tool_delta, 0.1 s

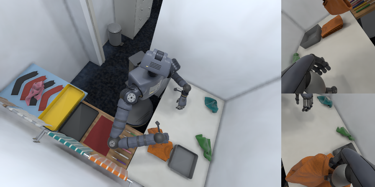R 287 1072 58, -20 98 -3, 97 20 11, 1, tips 8 35 124, 22 50 126, 3 53 128, -14 50 123, -28 49 109. L 523 1192 379, 0 100 0, 12 0 99, 46, tips 15 -16 124, 21 -77 125, 4 -77 125, -13 -77 122, -28 -80 109. Base. Camera 2085, 11 92 38, 99 -12 0

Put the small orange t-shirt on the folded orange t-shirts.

R493489502499503516499t513547473i495472484m503481489r502491495 L500500500t500500500i500500500m500501500r500500500l500500500 B500500500
